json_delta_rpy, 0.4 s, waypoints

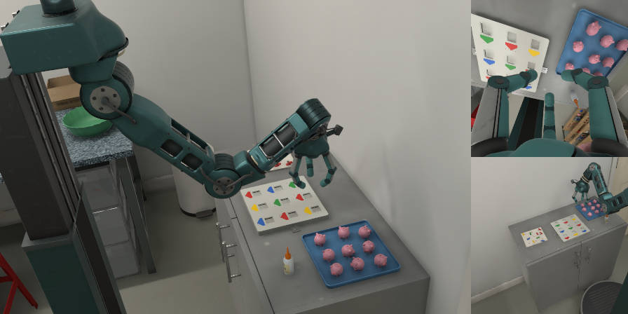R 537 58 169, 0 0 -100, -15 -99 0, 47, tips 0 -32 153, 27 16 152, -27 16 152. Base. Camera 251 -992 943, 7 84 -53, 98 -15 -11

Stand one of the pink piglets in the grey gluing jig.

{"arm": {"position": {"x": 34.3, "y": -106.1, "z": 11.1}, "rotation": {"roll": 0.1, "pitch": 0.1, "yaw": -26.1}, "index": {"index_x": 0.1, "index_y": 0.2, "index_z": 0.6}, "middle": {"middle_x": -0.1, "middle_y": 0.2, "middle_z": 0.6}}}
